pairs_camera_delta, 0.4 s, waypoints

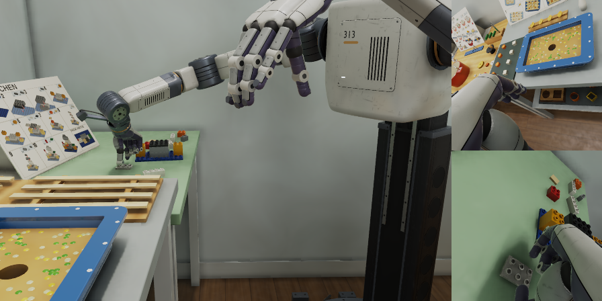R -318 40 1277, 1 97 26, 7 -26 96, 25, tips 16 19 106, 16 75 108, 6 44 74, -10 40 66, -22 39 60. L 59 -76 521, 1 96 27, 82 -16 55, 96, tips 15 12 123, 21 -106 124, 4 -106 125, -13 -107 122, -28 -104 102. Base. Camera 1150, -1 -96 -26

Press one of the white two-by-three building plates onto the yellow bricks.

R: position x=+0 y=+12 z=+3 rotation rx=+0.4 ry=-0.9 rz=-0.3 grip=+2 thumb thumb_x=+0 thumb_y=-2 thumb_z=+0 index index_x=+0 index_y=+1 index_z=+0 middle middle_x=+0 middle_y=+0 middle_z=+0 ring ring_x=+0 ring_y=+0 ring_z=+0 little little_x=+0 little_y=+0 little_z=+0 | L: position x=+0 y=+0 z=-1
